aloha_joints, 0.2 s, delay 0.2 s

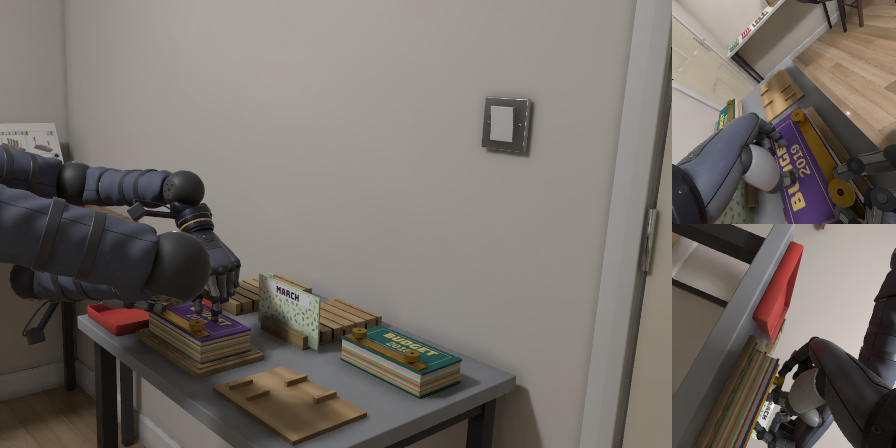R joints 74 15 -115 128 -13 -99 27, 446 10 72, 88 -34 -34, 36 93 0, 9, tips 15 28 124, 16 61 125, 6 44 73, -10 40 65, -21 39 58. L joints 73 22 -78 92 83 -60 -14, 511 -51 70, 0 -1 -100, -18 98 -1, 22, tips 15 -21 125, 15 -73 126, 6 -44 74, -10 -40 66, -21 -39 60. Torso joints 603. Base. Camera 103 -1150 482, 50 84 -21, 86 -51 4
[1.275, 0.391, -1.357, 1.609, 1.451, -1.039, -0.249, 0.23, 0.015, -0.021, 0.125, 0.015, -0.073, 0.126, 0.006, -0.044, 0.074, -0.010, -0.040, 0.066, -0.021, -0.039, 0.060, 1.286, 0.259, -2.006, 2.234, -0.224, -1.722, 0.474, 0.10, 0.015, 0.028, 0.124, 0.016, 0.061, 0.125, 0.006, 0.044, 0.073, -0.010, 0.040, 0.065, -0.021, 0.039, 0.058, 0.603, 0.000, 0.000, 0.000]

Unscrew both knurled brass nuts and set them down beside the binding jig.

[1.264, 0.394, -1.362, 1.602, 1.449, -1.032, -0.260, 0.27, 0.014, -0.018, 0.124, 0.014, -0.075, 0.126, 0.006, -0.044, 0.074, -0.010, -0.040, 0.066, -0.021, -0.039, 0.060, 1.306, 0.291, -2.020, 2.249, -0.230, -1.655, 0.472, 0.00, 0.024, 0.082, 0.088, 0.029, 0.010, 0.082, 0.006, 0.044, 0.069, -0.010, 0.040, 0.061, -0.020, 0.040, 0.054, 0.603, 0.000, 0.000, 0.000]
